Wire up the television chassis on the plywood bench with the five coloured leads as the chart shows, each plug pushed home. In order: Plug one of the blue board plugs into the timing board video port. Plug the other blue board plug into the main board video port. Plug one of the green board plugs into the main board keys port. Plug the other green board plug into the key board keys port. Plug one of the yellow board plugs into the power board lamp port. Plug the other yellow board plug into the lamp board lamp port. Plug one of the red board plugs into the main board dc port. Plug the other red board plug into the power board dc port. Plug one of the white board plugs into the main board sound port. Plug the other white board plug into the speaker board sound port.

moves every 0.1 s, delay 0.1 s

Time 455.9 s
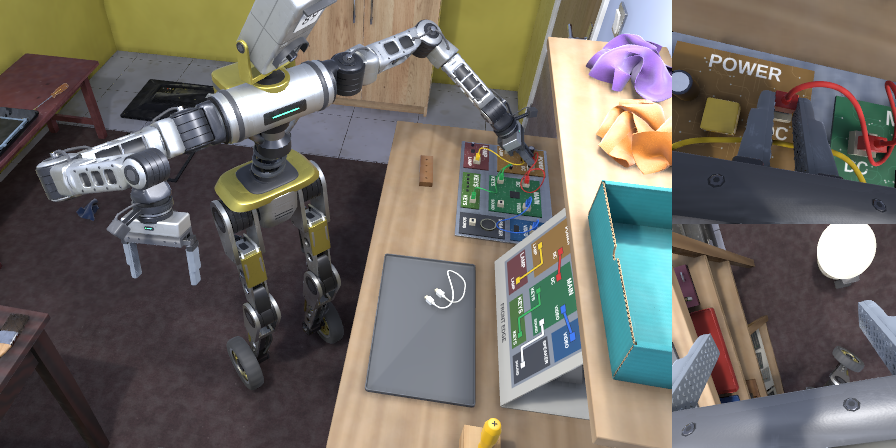C544 R419705427502595469403509521110e362685476 L647777606565575488481500402016e560695643

L500507500
L500509500
L500513500
L500515500
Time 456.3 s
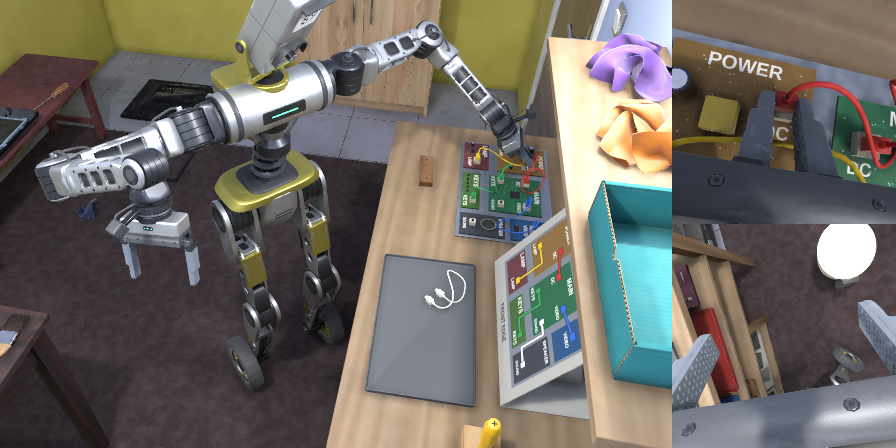C544 R419705427502595469403509521110e362684476 L648778606567574488482500402016e561696642

L500512500
hold
L499507500
L499502500500501502500
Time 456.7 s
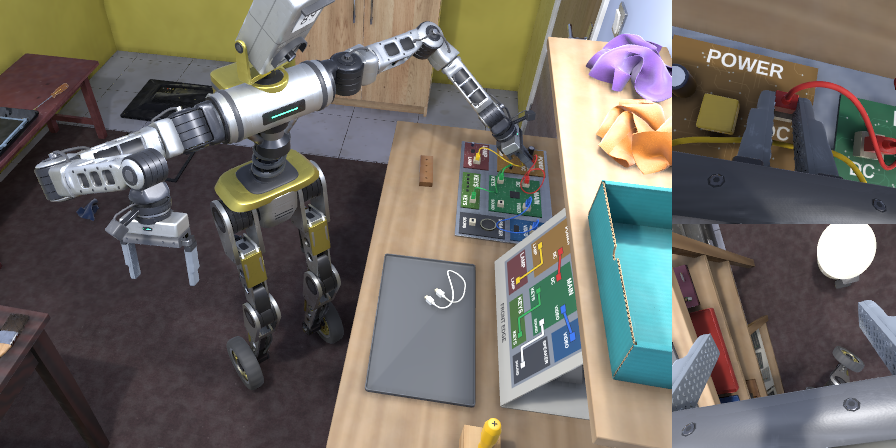C544 R419705427502595469403509521110e362685476 L648779606567573488482500402016e561696641

L499500500
L500498500500500501500e497502501
hold
hold
